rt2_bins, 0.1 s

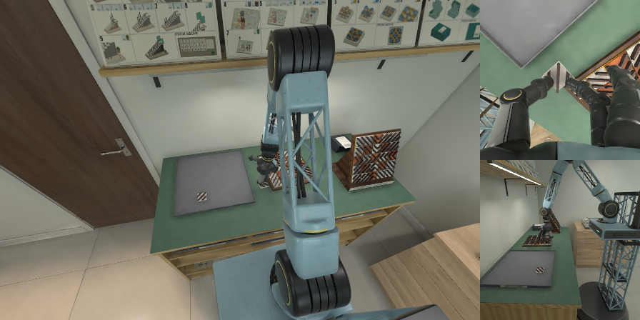R 576 -100 98, 0 0 -100, 72 -70 -1, 21, tips 0 -24 176, 30 94 177, 0 20 178, -30 95 176. Base. Head -14 47. Camera 18 184 920, 66 -17 -73, -24 -97 0

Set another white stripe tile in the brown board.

0 129 110 127 128 128 128 244 128 128 128 128 128 128 128 128 128 128 128 128 128 128 128 128 128
